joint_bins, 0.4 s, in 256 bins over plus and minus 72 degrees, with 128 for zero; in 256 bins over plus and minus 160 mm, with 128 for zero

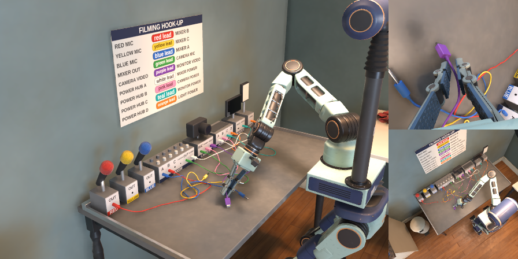R joints 33 65 73 139 -124 37 -25, 376 299 55, 28 52 -80, 35 72 59, 14. Torso joints 333. Base. Camera -370 1453 899, 57 -73 -39, -79 -61 -3

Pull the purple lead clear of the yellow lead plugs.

122 122 131 107 210 128 63 25 128 128 128 128
